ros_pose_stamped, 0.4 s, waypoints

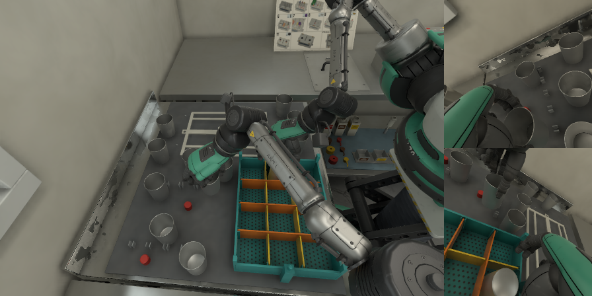R 446 -21 113, -2 6 -100, 96 -29 -3, 80, tips 15 -1 124, 24 95 126, 6 94 125, -10 41 63, -22 40 56. L 635 56 127, -3 -9 -100, -96 -29 5, 50, tips 15 -14 124, 24 -79 125, 6 -79 125, -10 -40 61, -21 -40 56. Base. Camera 533 398 624, 11 -66 -74, -99 -9 -7
right_pose: {position: {x: 0.4461, y: -0.0214, z: 0.1129}, orientation: {x: -0.802, y: -0.596, z: -0.009, w: 0.028}}
right_gripper: {position: 0.0799}
right_thumb: {thumb_x: 0.0152, thumb_y: -0.0007, thumb_z: 0.1243}
right_index: {index_x: 0.0239, index_y: 0.0945, index_z: 0.1256}
right_middle: {middle_x: 0.0059, middle_y: 0.0939, middle_z: 0.1252}
right_ring: {ring_x: -0.0103, ring_y: 0.0409, ring_z: 0.0633}
right_little: {little_x: -0.0222, little_y: 0.0396, little_z: 0.0563}
left_pose: {position: {x: 0.6347, y: 0.0564, z: 0.1275}, orientation: {x: 0.802, y: -0.595, z: 0.017, w: 0.045}}
left_gripper: {position: 0.0504}
left_thumb: {thumb_x: 0.0155, thumb_y: -0.0136, thumb_z: 0.1241}
left_index: {index_x: 0.0239, index_y: -0.0789, index_z: 0.1251}
left_middle: {middle_x: 0.0060, middle_y: -0.0791, middle_z: 0.1250}
left_ring: {ring_x: -0.0096, ring_y: -0.0403, ring_z: 0.0613}
left_little: {little_x: -0.0211, little_y: -0.0397, little_z: 0.0556}
base: {forward: 0.0000, left: 0.0000, turn_left: 0.000}

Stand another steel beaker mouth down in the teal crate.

right_pose: {position: {x: 0.4847, y: -0.0317, z: 0.1423}, orientation: {x: -0.814, y: -0.526, z: -0.082, w: 0.232}}
right_gripper: {position: 0.0802}
right_thumb: {thumb_x: 0.0153, thumb_y: -0.0013, thumb_z: 0.1243}
right_index: {index_x: 0.0238, index_y: 0.0945, index_z: 0.1257}
right_middle: {middle_x: 0.0059, middle_y: 0.0943, middle_z: 0.1252}
right_ring: {ring_x: -0.0103, ring_y: 0.0407, ring_z: 0.0664}
right_little: {little_x: -0.0210, little_y: 0.0396, little_z: 0.0590}
left_pose: {position: {x: 0.6196, y: 0.0536, z: 0.1550}, orientation: {x: 0.813, y: -0.522, z: 0.089, w: 0.244}}
left_gripper: {position: 0.0368}
left_thumb: {thumb_x: 0.0163, thumb_y: -0.0345, thumb_z: 0.1205}
left_index: {index_x: 0.0226, index_y: -0.0667, index_z: 0.1233}
left_middle: {middle_x: 0.0059, middle_y: -0.0667, middle_z: 0.1222}
left_ring: {ring_x: -0.0096, ring_y: -0.0408, ring_z: 0.0579}
left_little: {little_x: -0.0213, little_y: -0.0410, little_z: 0.0525}
base: {forward: 0.0004, left: 0.0002, turn_left: 0.000}
